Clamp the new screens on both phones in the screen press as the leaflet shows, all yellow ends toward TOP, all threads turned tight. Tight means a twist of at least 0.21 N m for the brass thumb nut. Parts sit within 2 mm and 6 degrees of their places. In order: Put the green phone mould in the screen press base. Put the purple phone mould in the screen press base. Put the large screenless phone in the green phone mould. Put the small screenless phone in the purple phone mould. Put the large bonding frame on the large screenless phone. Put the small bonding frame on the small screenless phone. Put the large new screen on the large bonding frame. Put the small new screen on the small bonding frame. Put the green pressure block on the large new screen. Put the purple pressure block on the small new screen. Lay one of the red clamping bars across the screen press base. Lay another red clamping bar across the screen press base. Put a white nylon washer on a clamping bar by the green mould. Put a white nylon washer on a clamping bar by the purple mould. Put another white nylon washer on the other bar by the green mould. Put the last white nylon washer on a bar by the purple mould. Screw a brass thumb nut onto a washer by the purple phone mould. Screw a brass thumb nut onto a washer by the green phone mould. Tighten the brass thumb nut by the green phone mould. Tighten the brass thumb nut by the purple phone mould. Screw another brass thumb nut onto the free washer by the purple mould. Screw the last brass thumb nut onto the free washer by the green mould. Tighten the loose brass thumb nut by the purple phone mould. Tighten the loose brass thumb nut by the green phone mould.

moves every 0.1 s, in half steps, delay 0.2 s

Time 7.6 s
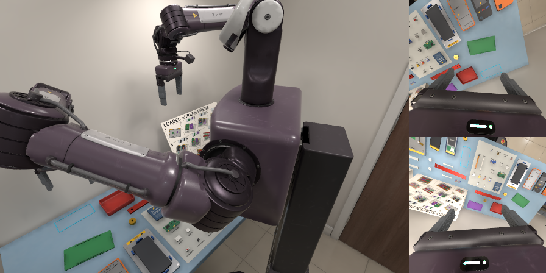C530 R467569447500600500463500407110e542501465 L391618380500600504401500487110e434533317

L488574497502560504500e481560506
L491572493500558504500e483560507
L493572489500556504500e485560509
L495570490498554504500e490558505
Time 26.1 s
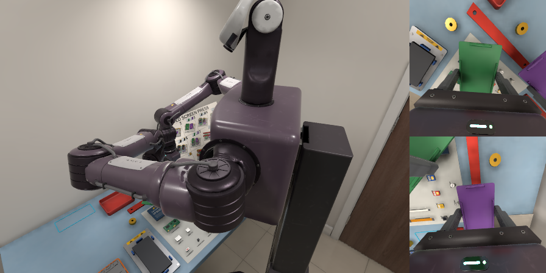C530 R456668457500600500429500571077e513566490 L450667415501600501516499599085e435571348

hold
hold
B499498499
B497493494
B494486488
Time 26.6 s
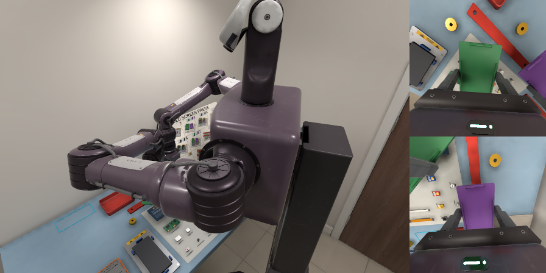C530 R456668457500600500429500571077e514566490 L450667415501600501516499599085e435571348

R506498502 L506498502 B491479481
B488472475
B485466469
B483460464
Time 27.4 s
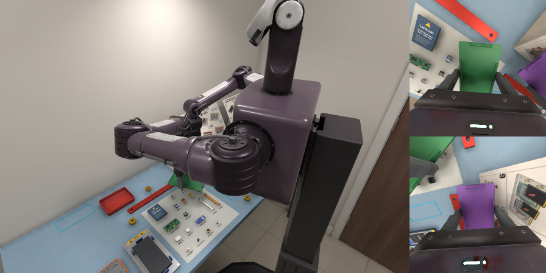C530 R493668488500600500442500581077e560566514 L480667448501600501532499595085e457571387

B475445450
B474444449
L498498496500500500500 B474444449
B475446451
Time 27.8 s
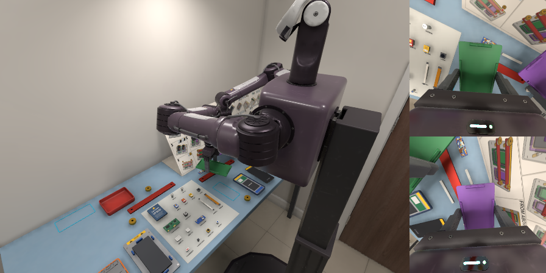C530 R533668512500600500455500589077e603566527 L514667474501600500546499589085e482571418

B476448453
B478450455
B480454458
B482459463
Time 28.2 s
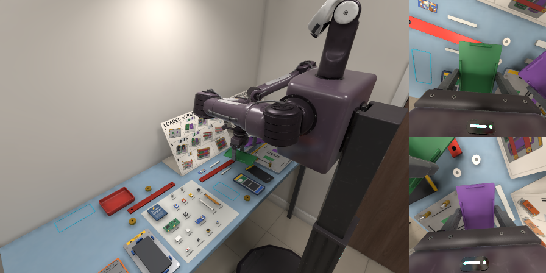C530 R575668529500600500469500595077e645566533 L551667494501600500559500581085e510571443

B484464468
B487470473
B490477479
B493484485
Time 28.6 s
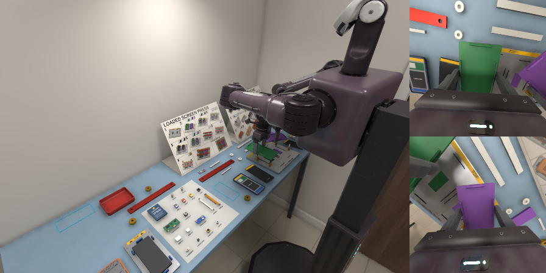C530 R607668537500600500479500598077e675566534 L580667506500600500568500574085e532571458

B496491492
hold
hold
hold
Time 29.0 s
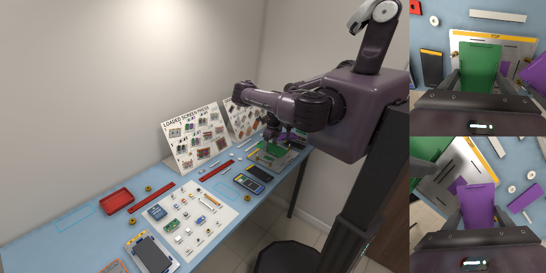C530 R619668539500600500483500599077e684566533 L590667509500600500570500571085e538571462

hold
hold
hold
hold
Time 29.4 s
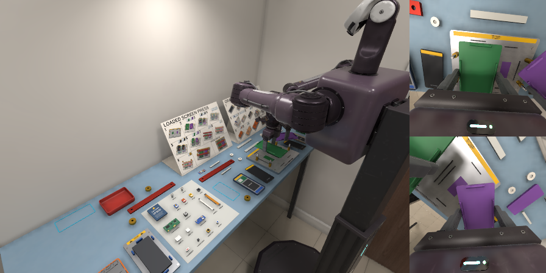C530 R617668539501600500483500599077e684566533 L589667508501600500570499571085e538571462

hold
hold
hold
hold
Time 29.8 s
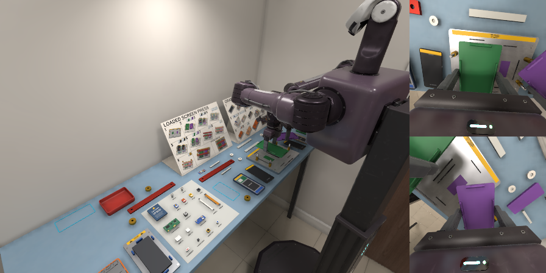C530 R618668539500600500483500599077e684566533 L589667508501600500570500571085e538571462

hold
L498502496
L495508494
L491520491
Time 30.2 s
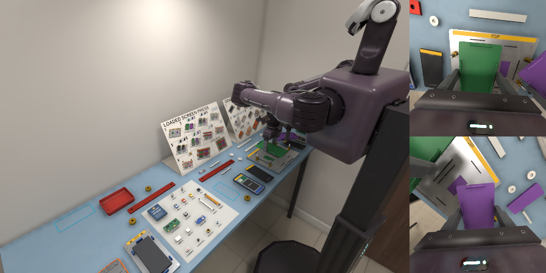C530 R618668539500600500483500599077e684566533 L589668508501600500570500571085e538571462

L491530491
L492538495
L496542496
L498536496
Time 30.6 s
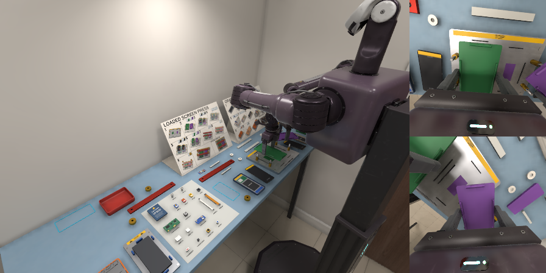C530 R618668539500600500483500599077e684566533 L587674507501600500570500571085e538574462

L498528498
L498518496
L498508496
L500502498
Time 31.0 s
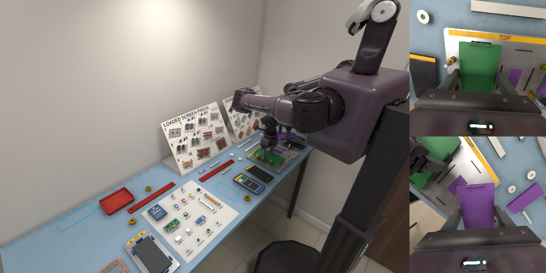C530 R618668539500600500483500599077e684566533 L587681507501600500570500571085e539578461

hold
L500498496
hold
hold
hold
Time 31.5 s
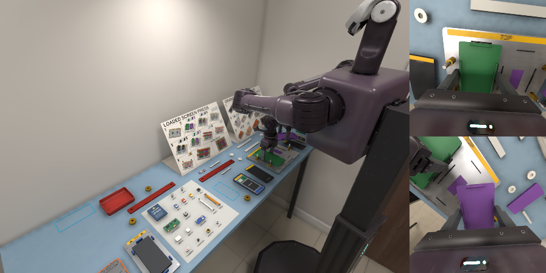C530 R618668539500600500483500599077e684566533 L587682507501600500570499571085e539578462

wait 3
L500500498
L502502498
L502504498
L500502498
hold
hold
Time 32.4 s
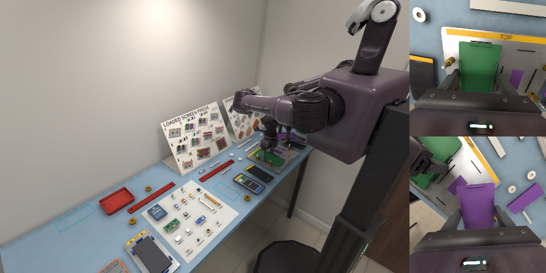C530 R618668539500600500483500599077e684566533 L588683507501600500570500571085e540579462

hold
hold
hold
L500500496500500500510
L500500496500500500507
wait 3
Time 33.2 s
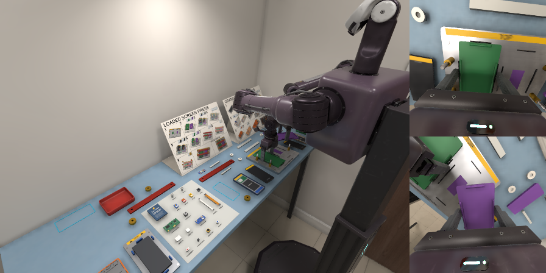C530 R618668539500600500483500599077e684566533 L588683507501600500570500571095e540579462

L498498498
hold
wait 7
R497498494500508500500 L500488496500500500496
R493498489500516500500 L498474496
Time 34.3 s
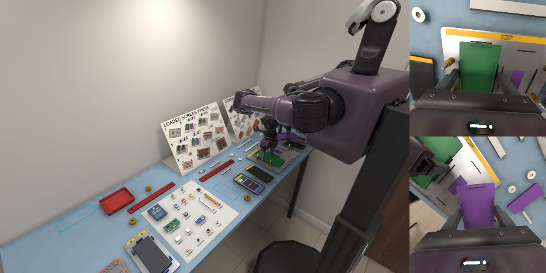C530 R618668539500600500483500599077e684566533 L587683507501600500570500571092e540579462

R486498481500528500500 L497456494
R478496474502540500500 L491446485
R472496470502552500500 L480446470
R471498465500560500500 L470454453
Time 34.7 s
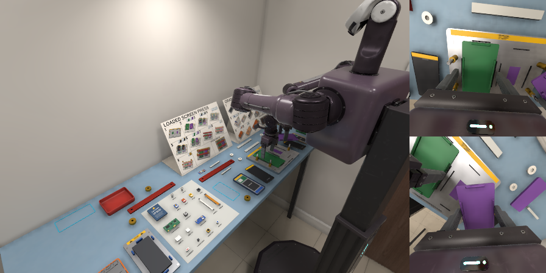C530 R615668536500600500504500600077e682567534 L587674506501600500570500571088e537575461

R469500463500564500500 L455470438
R469500465500562500500 L444488425e436482447
R474510470500554500500 L441496417
R478522474500544500500 L441498415500502502500
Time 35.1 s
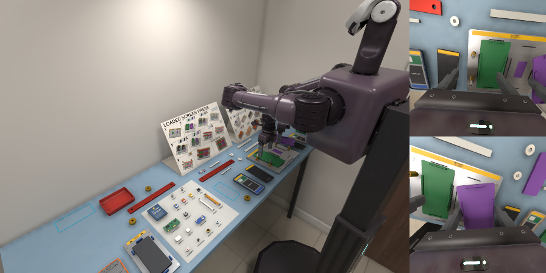C530 R608668529500600500550500587077e676571534 L577668494501600500570499571088e524570451

R485534483500530500500 L441500415
R493542489500518500500 L441500415
R497544494502508500500 L441500415498502500500
R500538496 L441500417
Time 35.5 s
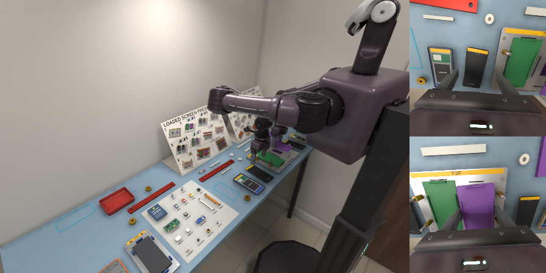C530 R605675525501600500570500572077e672577533 L564667475500600501571500570088e511568434

R502524498e490506499 L448498425e469486413
R502512498 L459498438e478486428
L470500455
R502500500 L482500472
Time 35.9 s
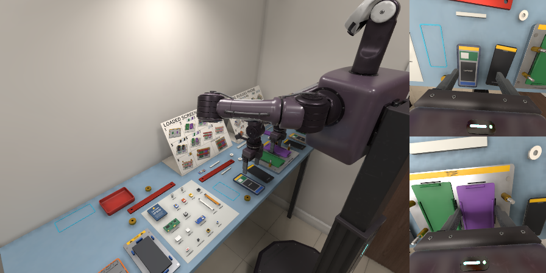C530 R604681524501600500570499571077e670579533 L552667459500600500572500570088e503565414

L493498487
hold
hold
hold
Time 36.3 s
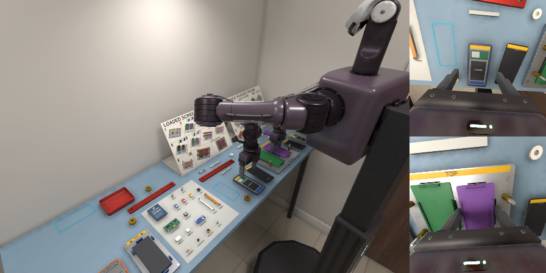C530 R604682525500600500570499571077e670579533 L549667455500600500572500570088e502565409

hold
hold
R504498498
hold
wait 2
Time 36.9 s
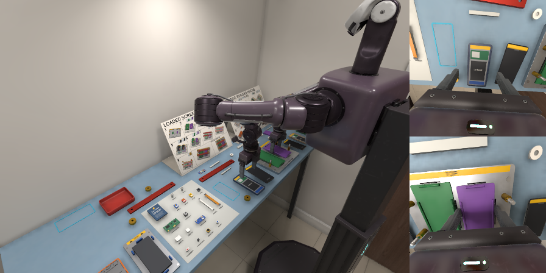C530 R605682525500600500570499571077e670579533 L549667455500600500572500570088e502565410

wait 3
R502500500500502500500
R502502500
R502504500
R502506498
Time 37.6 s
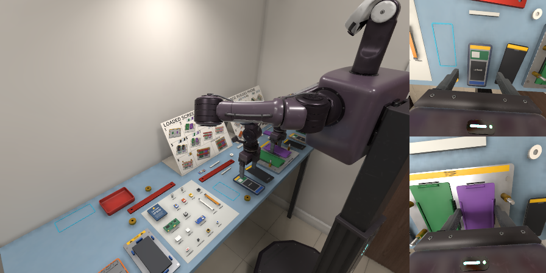C530 R605682525501600500571499571077e670579533 L549667455500600500572500570088e502565410

hold
R502500498
hold
hold
hold
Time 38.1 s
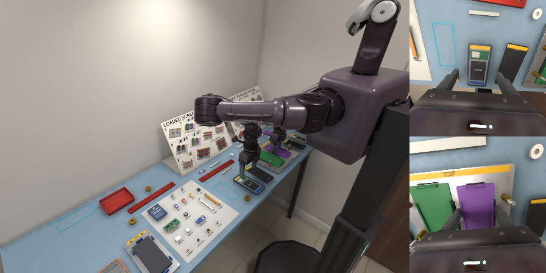C530 R605683525500600500571500571077e670580533 L549667455500600500572500570088e502565410

hold
hold
R502500498500502500510
R502500498500502500507
R502500498500500500500
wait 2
R502500500
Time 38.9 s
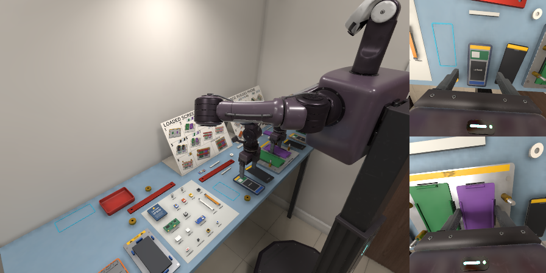C530 R605683525500600500571500570081e670580533 L549667455500600500572500570088e502565410

hold
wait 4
R502488500500500500496
R502476500
R504458500
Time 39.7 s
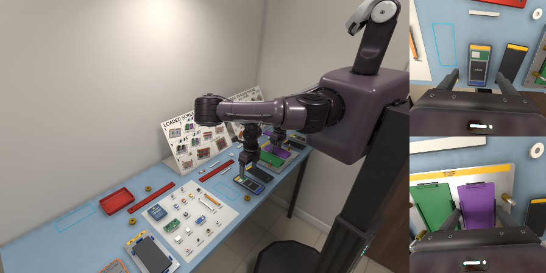C530 R605683525500600500571500570084e670580533 L549667455500600500572500570088e502565410

R512446505
R525444516
R540452529500502500500
R559470543
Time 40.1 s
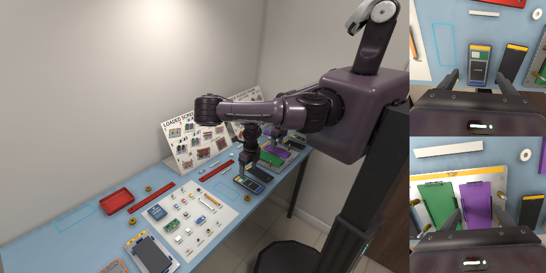C530 R607673526500600500571500570080e675574534 L549667455500600500572500570088e502565410

R572486552500502500500
R577496559500504500500
R579498561
R579500559500502500500e553484484
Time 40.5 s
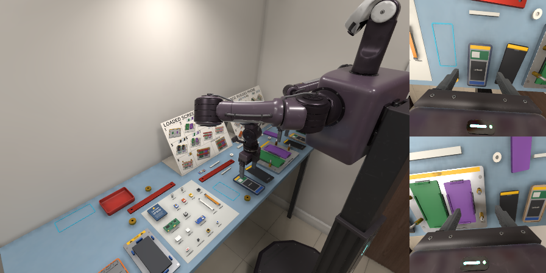C530 R620667536500600500572500569080e690571532 L549667455500600500572500570088e502565410

R581500561500502500500
R579498561500504500500 L500500498
R580498557
R570498550500502500500
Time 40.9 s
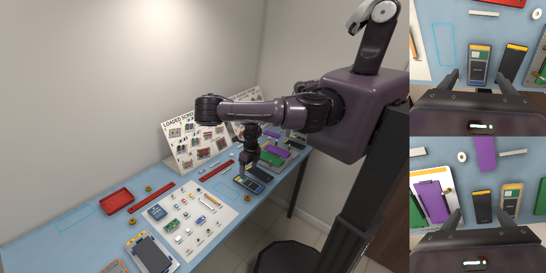C530 R638668551500600500574500567080e703568527 L549667455500600500572500570088e502565410

R557500543
R540498529
R525498516502502498500
R510498505
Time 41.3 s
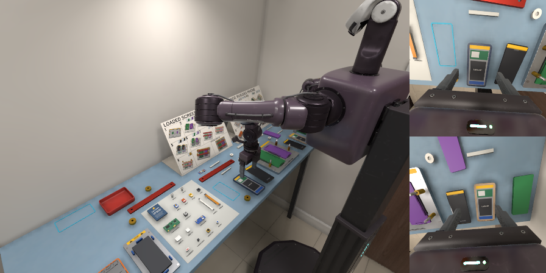C530 R652668562499600499575501566080e709567524 L550667456500600500572500570088e502565410

R502498498
R500498498500500500500
hold
hold
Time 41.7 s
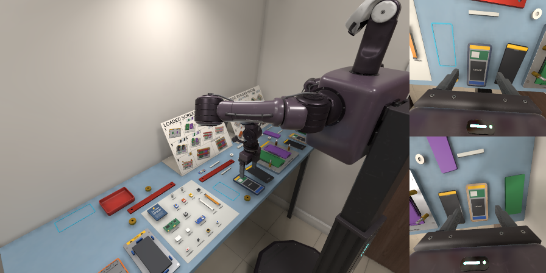C530 R654668563500600500575500566080e709567524 L549667456500600500572500570088e502565410

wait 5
L498500498
hold
hold
hold
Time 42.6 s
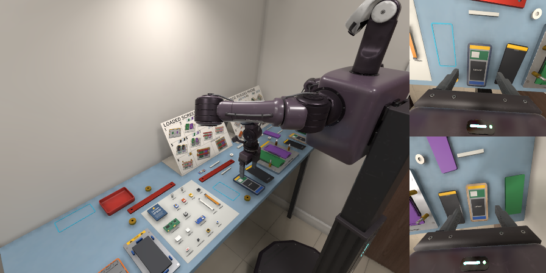C530 R654668563500600500575500566080e709567524 L549668456500600500572500570088e502565410

R500506496 L500508498
R500516496 L500518498
R500530498 L498530498
R500540498 L498542498
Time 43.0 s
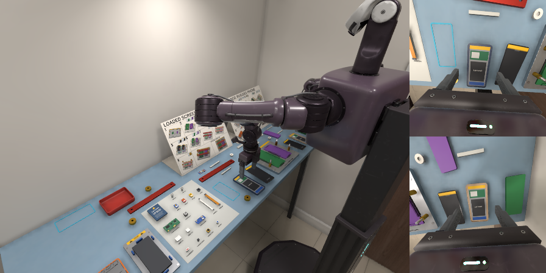C530 R654670563500600500575500566080e708568524 L549670456500600500572500570088e502566410

R500548496 L500548498
R500548498 L500548500502500500500
R500538496 L500540498
R500526496 L500528496
